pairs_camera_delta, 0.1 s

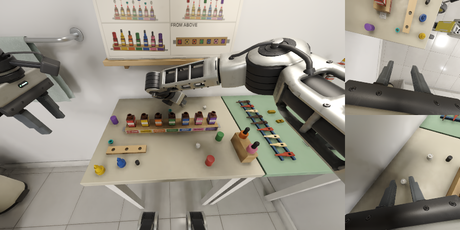R 41 -71 553, 47 15 87, 74 48 -48, 30. L -312 17 296, 0 71 71, 5 71 -71, 43. Base. Head 0 45. Camera 393, 0 -71 -71

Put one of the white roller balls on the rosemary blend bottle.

R: position x=+2 y=-1 z=+7 rotation rx=+0.7 ry=-0.1 rz=-0.4 | L: position x=+0 y=+0 z=+0 | base forward=+0 left=+0 turn_left=+0.0
